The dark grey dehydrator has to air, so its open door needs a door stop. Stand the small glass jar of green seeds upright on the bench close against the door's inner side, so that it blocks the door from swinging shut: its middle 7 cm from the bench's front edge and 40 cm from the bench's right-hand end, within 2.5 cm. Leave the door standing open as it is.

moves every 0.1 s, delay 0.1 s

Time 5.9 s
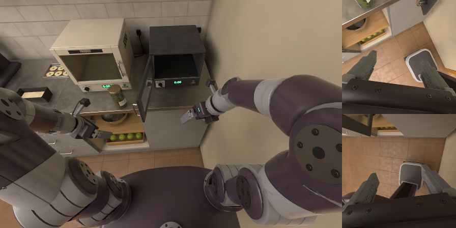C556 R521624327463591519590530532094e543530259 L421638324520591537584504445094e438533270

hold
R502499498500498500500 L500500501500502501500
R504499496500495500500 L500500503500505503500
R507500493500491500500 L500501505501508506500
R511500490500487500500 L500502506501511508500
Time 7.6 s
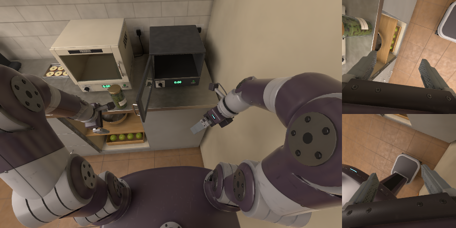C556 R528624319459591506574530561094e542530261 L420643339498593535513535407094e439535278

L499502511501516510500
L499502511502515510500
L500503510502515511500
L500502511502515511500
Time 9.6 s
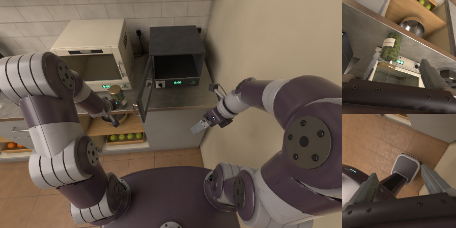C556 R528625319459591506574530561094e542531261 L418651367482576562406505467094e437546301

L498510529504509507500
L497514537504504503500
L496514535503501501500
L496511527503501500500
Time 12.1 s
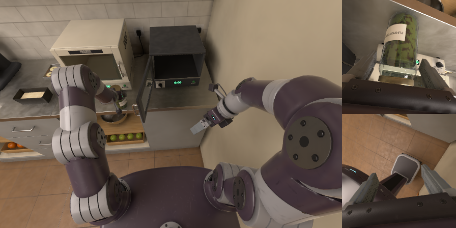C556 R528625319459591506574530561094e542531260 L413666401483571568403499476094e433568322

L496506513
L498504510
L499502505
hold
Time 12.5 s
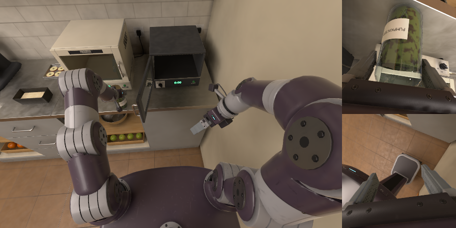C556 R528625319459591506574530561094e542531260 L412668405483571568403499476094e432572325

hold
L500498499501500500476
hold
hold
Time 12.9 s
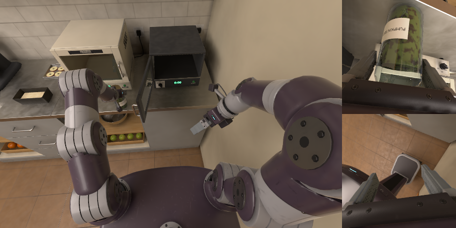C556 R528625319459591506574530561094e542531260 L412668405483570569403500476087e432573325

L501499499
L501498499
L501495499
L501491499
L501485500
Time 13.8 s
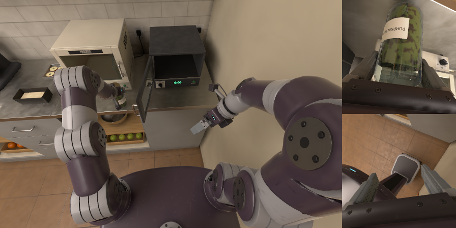C556 R528625319459591506574530561094e542531260 L412662405483571569403500476087e433568322

hold
hold
hold
hold
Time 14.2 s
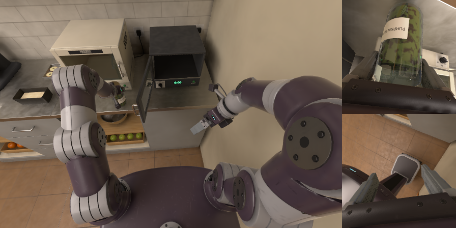C556 R528625319459591506574530561094e542531260 L412661405483571569403500476087e433567322

hold
hold
L501496498
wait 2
L501497497
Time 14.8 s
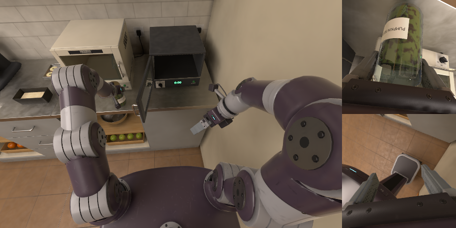C556 R528625319459591506574530561094e542531260 L412661405483571569403500476087e433567322

L502495490
L504492481
L506489470
L508489461
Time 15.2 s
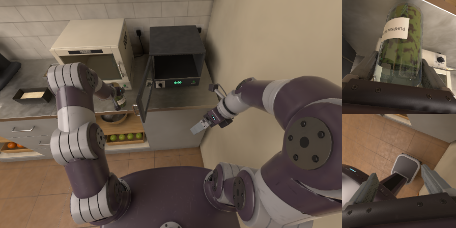C556 R528625319459591506574530561094e542531260 L414658397483570569403500476087e434562317

L509492454
L509496450499501500500
L510498448
L512499447500501500500
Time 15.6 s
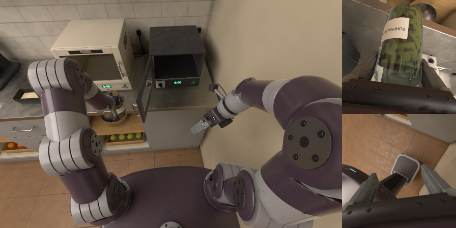C556 R528625319459591506573530561094e542531260 L418656377483570569403500477087e435553309

L513499447500502500500
L515499447
L519499449499501500500
L523499450499502500500
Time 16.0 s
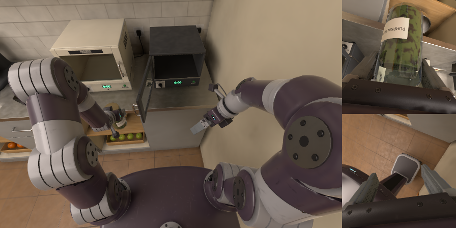C556 R528625319459591506574530561094e542531261 L424656355485570569402500479087e437548301

Re500499500 L528499453e515496481
Re500498500 L533499457500502500500e523499476
Re500498500 L540499464e531500474
Re500498501 L545499471499502500500e537500474
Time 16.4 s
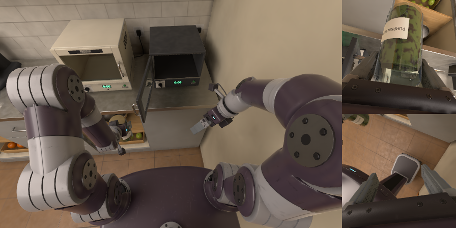C556 R528624319459591506574529561094e542530261 L438656337486570570402500481087e447547292

L549499480e540500481
Re500502500 L552499489500502500500e541500487
L553499499500503500500
L552499507500503499500
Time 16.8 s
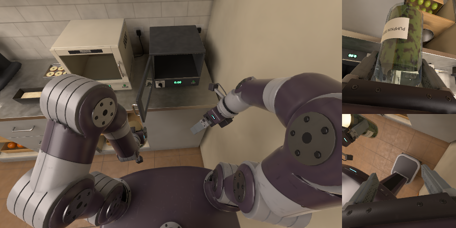C556 R528624319459591506574529561094e542530261 L457656332487570570402499482087e460546287

L549499517
L545500527500502499500
L538500536500503499500
L530499543
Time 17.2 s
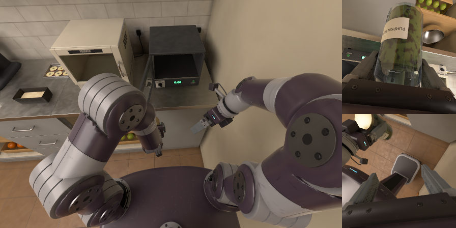C556 R528624319459591506574529561094e541530261 L479656344489571570401499486087e474549290

L521499547500502499500
L515499549
L510499550501502500500
L507499551501502500500
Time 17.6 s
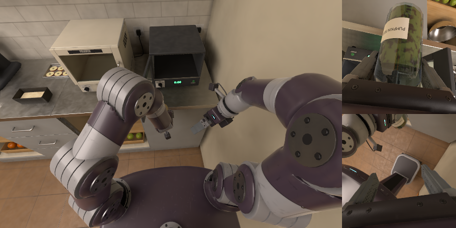C556 R528624319459591506574529561094e542530260 L486657362491571570401500487087e476552297

L504500551501502500500
L502501551501502499500
L500502551
L499503551
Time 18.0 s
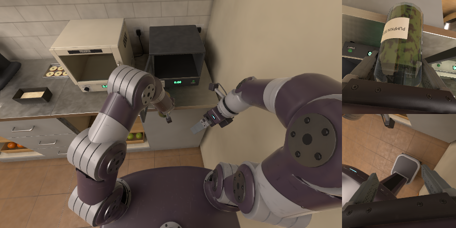C556 R528624319459591506574530561094e542530260 L487659388493571570401500490087e475561311

L498504548
L497504543
L498503536501501500500
L498503530
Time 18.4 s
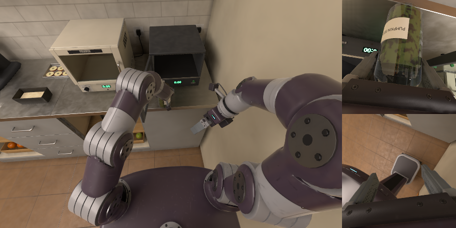C556 R528624319459591506574530561094e542530260 L487662407493571570400500490087e474572321

L498502523
L498501516
L499499507
hold
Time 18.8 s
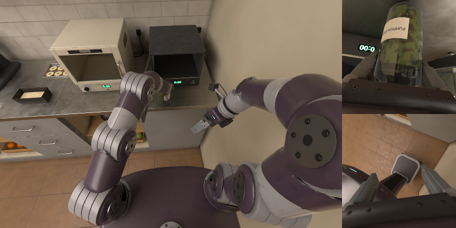C556 R528624319459591506574530561094e542530260 L486664415493571570400500490087e473577325

L500496499500500500500
hold
hold
L499498499
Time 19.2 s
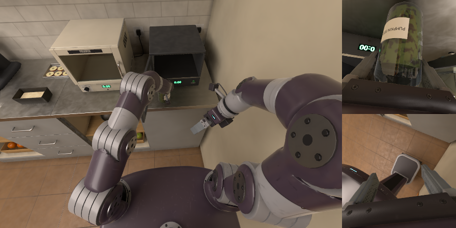C556 R528624319458591506573530561094e542530260 L486663416493571570400500490087e473577325

L498499499
L496500500
L496500500
L496500500
L496500500
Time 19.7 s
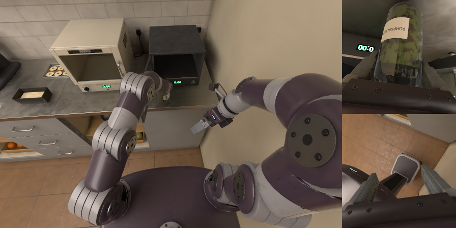C556 R528624319458591506573530561094e542530260 L485664416493571570400500491087e473578326

L495501501
L496501501
L497500500
L498499499
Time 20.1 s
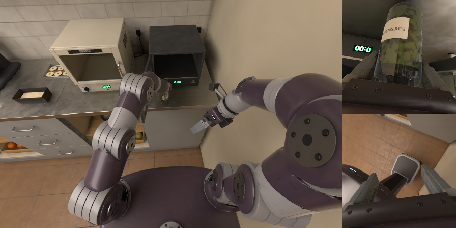C556 R528624319458591506573530561094e542530260 L484666417493571570400500490087e472580327

L499500498
L499501498
L499501498
L499501498
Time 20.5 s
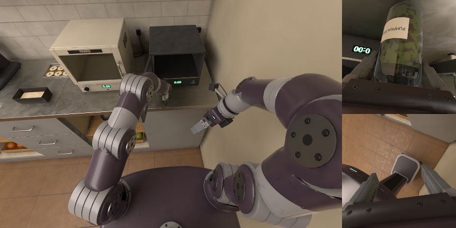C556 R528624319458591506573530561094e542530260 L483667418493571570400500490087e471580327

L499501498
L499503498
L499498499500500500500
hold
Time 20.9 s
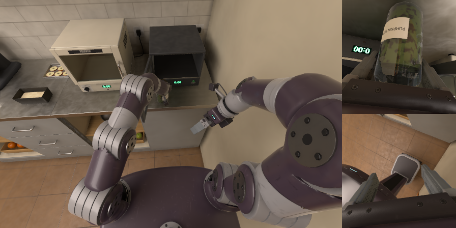C556 R528624319459591506573530561094e542530261 L483667418493570571400500490087e472581328

L500498499
hold
hold
hold
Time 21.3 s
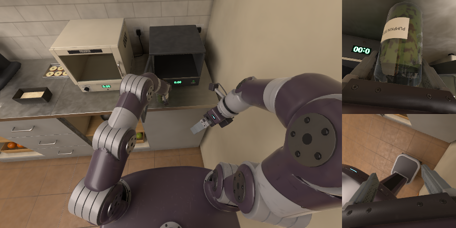C556 R528624319459591506573530561094e542530260 L483667418493570571400500490087e472580327

L499499498
L499501498500500499510
hold
hold
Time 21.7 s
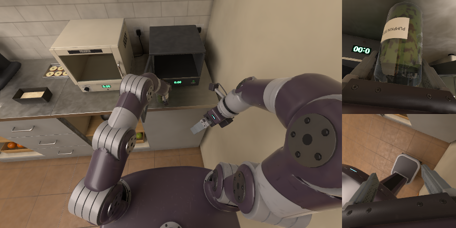C556 R528624319459591506573530561094e542530260 L483667418494570571400501490094e471581328

hold
L500499498
L500496491
L501493483
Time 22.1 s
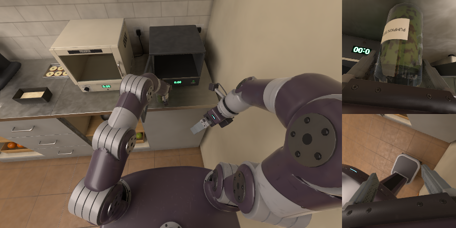C556 R528624319458591506573530561094e542530260 L483668417494570571400501490094e471581327

L503490475
L504489468
L505487462
L506485457
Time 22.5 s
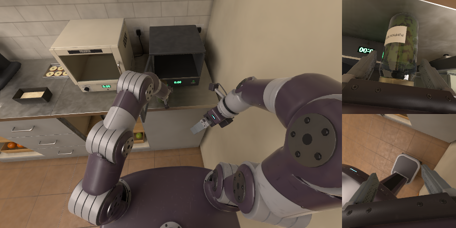C556 R528624319458591506573530561094e542530260 L485664408494570571400501491094e472573322

L508484455
L509484454499500501500
L509485457
L508487462
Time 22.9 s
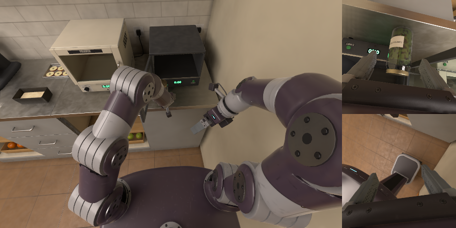C556 R528624319458591506573530561094e542530261 L488657389494570571400501491094e475561311

L507489470
L505492478
L502496488
hold
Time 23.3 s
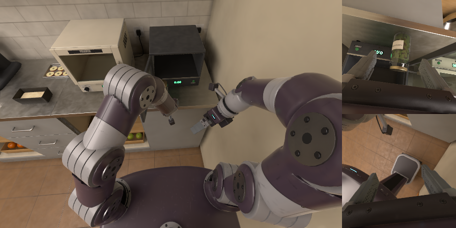C556 R528624319458591506573530561094e542530261 L492653376494570571400500491094e476554303

hold
hold
hold
L499499499
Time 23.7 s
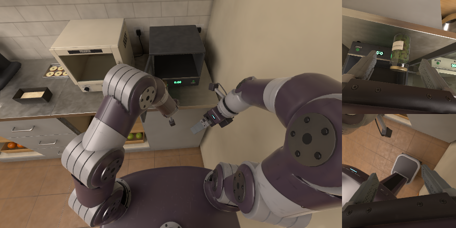C556 R528624319458591506573530561094e542530261 L492653375493571570400500491094e476554302

hold
hold
hold
hold
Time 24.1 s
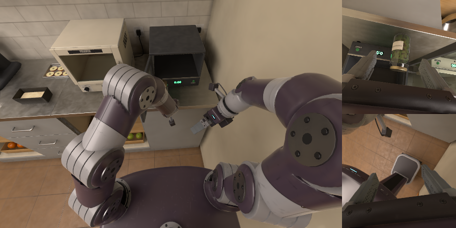C556 R528624319458591506573530561094e542530261 L492653375493571570400500491094e476554302

hold
hold
hold
hold
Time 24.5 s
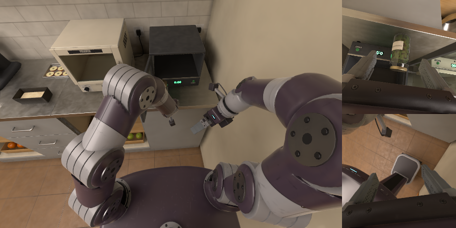C556 R528624319458591506573530561094e542530261 L492653375493571570400500491094e476554302

done
